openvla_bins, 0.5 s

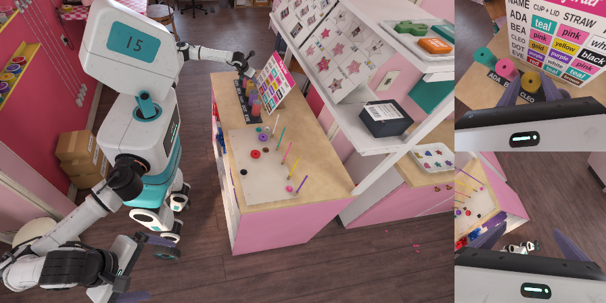R -187 316 615, 40 43 81, -42 87 -25, 128. L 155 -446 1434, 38 16 91, 73 56 -40, 54. Base. Camera 1878, 4 -60 -80

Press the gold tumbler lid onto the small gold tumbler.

128 128 128 128 128 128 255 128 125 124 128 128 128 147 128 128 128
